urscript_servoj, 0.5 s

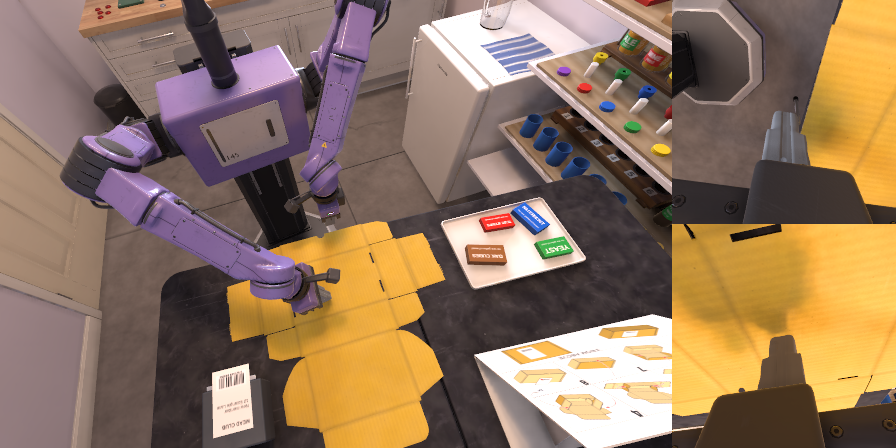R joints 127 3 36 81 -3 -51 141, 558 19 42, 4 37 -93, -99 14 1, 0. L joints 155 11 30 130 -24 -45 147, 360 117 32, 0 0 -100, 99 -15 -1, 0. Torso joints 732. Base. Camera 803 0 760, -50 15 -85, 40 91 -7
servoj([2.2080, 0.0570, 0.6370, 1.4095, -0.0461, -0.8854, 2.4673]) # right
rq_move(255) # right
servoj([2.7097, 0.2004, 0.5245, 2.2735, -0.4206, -0.7870, 2.5664]) # left
rq_move(255) # left
set_torso([0.732])
set_base([0.000, 0.000, 0.0000])

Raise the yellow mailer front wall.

servoj([2.1515, 0.0310, 0.6208, 1.3926, -0.0657, -0.8213, 2.4384]) # right
servoj([2.6642, 0.1620, 0.5074, 2.2750, -0.4752, -0.7043, 2.5741]) # left
set_base([0.000, 0.000, -0.0003])
